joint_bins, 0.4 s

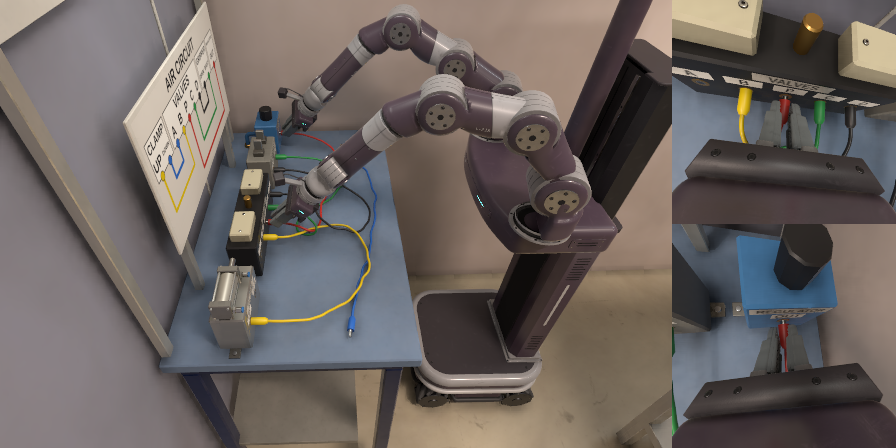R joints 12 59 -10 89 109 -9 46, 662 -353 64, 58 -28 -77, 4 -93 36, 14. L joints -12 35 35 68 71 -3 120, 656 69 63, 67 -10 -73, -4 -99 10, 14. Torso joints 681. Base. Camera 498 835 787, 1 -72 -70, -100 1 -2

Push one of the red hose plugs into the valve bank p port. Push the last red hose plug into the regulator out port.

127 136 125 116 159 124 98 0 129 150 93 141 135 129 120 0 128 128 128 128
